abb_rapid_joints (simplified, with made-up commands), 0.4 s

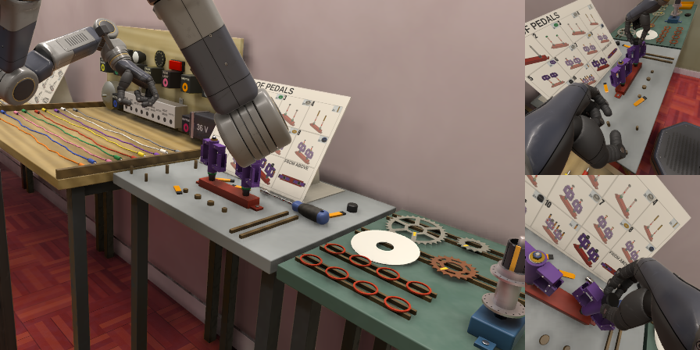R joints 39 33 -87 105 2 -84 56, 459 -71 146, 2 -2 -100, 100 -3 2, 14, tips 17 33 124, 24 60 124, 3 64 125, -10 43 56, -22 42 51. L joints 78 29 -56 93 72 -105 -37, 369 264 180, -33 -34 -88, -72 69 0, 14, tips 18 -27 106, 17 -67 108, 6 -44 74, -10 -40 66, -21 -39 60. Torso joints 694. Base. Camera -260 -757 390, 72 63 -30, 68 -73 9
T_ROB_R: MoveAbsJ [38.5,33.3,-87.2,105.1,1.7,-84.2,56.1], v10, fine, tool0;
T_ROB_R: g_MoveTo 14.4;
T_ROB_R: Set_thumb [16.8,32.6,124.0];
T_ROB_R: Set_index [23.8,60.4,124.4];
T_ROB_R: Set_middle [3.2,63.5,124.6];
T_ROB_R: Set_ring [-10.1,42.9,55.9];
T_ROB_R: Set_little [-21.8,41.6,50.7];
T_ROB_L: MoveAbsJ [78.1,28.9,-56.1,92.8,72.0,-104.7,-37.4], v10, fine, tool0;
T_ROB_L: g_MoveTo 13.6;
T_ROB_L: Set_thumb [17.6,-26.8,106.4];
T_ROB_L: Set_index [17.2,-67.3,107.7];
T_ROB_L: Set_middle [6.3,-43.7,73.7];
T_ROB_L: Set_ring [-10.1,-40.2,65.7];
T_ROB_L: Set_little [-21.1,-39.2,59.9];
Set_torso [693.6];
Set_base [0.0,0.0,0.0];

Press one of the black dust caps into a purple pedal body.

T_ROB_R: MoveAbsJ [39.1,32.6,-87.9,103.7,1.1,-82.6,56.2], v20, fine, tool0;
T_ROB_R: g_MoveTo 0.5;
T_ROB_R: Set_thumb [20.2,69.6,105.6];
T_ROB_R: Set_index [20.8,43.7,117.6];
T_ROB_R: Set_middle [5.2,43.4,113.8];
T_ROB_R: Set_ring [-10.6,43.0,55.8];
T_ROB_R: Set_little [-21.2,40.8,51.4];
T_ROB_L: MoveAbsJ [77.8,29.1,-56.0,92.5,72.0,-104.5,-37.3], v10, fine, tool0;
T_ROB_L: Set_index [17.8,-67.3,107.5];
T_ROB_L: Set_middle [6.3,-44.1,73.5];
T_ROB_L: Set_ring [-10.1,-40.3,65.5];
T_ROB_L: Set_little [-21.1,-39.4,59.6];
